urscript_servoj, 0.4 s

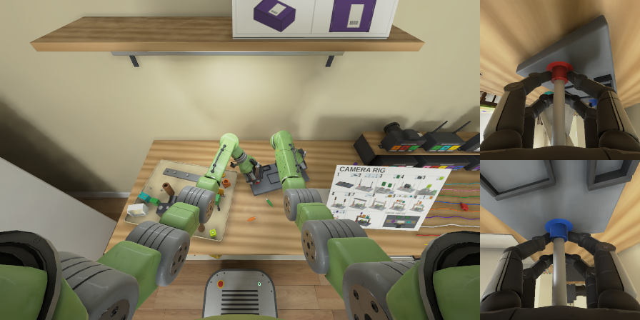R joints -2 38 2 51 109 108 143, 637 -328 890, 4 -59 -81, 100 7 0, 18, tips 16 -18 146, 18 16 145, -18 4 141, -18 -5 141. L joints -16 35 12 42 71 -109 -148, 563 -93 890, -19 -56 -81, 95 -31 0, 18, tips 20 16 145, 18 -18 146, -18 -5 141, -18 5 141. Torso joints 783. Base. Head 0 52. Camera 112 -1 1623, 61 0 -79, 0 -100 0
servoj([-0.0337, 0.6547, 0.0354, 0.8880, 1.9057, 1.8840, 2.5042]) # right
rq_move(218) # right
set_thumb([0.016, -0.018, 0.146]) # right
set_index([0.018, 0.016, 0.145]) # right
set_middle([-0.018, 0.004, 0.141]) # right
set_ring([-0.018, -0.005, 0.141]) # right
servoj([-0.2780, 0.6041, 0.2093, 0.7250, 1.2399, -1.9056, -2.5828]) # left
rq_move(218) # left
set_thumb([0.020, 0.016, 0.145]) # left
set_index([0.018, -0.018, 0.146]) # left
set_middle([-0.018, -0.005, 0.141]) # left
set_ring([-0.018, 0.005, 0.141]) # left
set_torso([0.783])
set_base([0.000, 0.000, 0.0000])
set_head([0.0007, 0.9088])

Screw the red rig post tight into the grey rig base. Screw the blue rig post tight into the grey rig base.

servoj([-0.0391, 0.6772, 0.0293, 0.8622, 1.8950, 1.9125, 2.5348]) # right
rq_move(248) # right
set_thumb([0.018, 0.016, 0.127]) # right
set_index([0.018, -0.026, 0.118]) # right
set_middle([-0.018, -0.026, 0.120]) # right
set_ring([-0.018, 0.026, 0.120]) # right
servoj([-0.2831, 0.6326, 0.1962, 0.6985, 1.2463, -1.9280, -2.6149]) # left
rq_move(249) # left
set_thumb([0.018, -0.016, 0.128]) # left
set_index([0.019, 0.027, 0.116]) # left
set_middle([-0.018, 0.026, 0.119]) # left
set_ring([-0.018, -0.025, 0.120]) # left
set_base([0.000, 0.000, 0.0005])
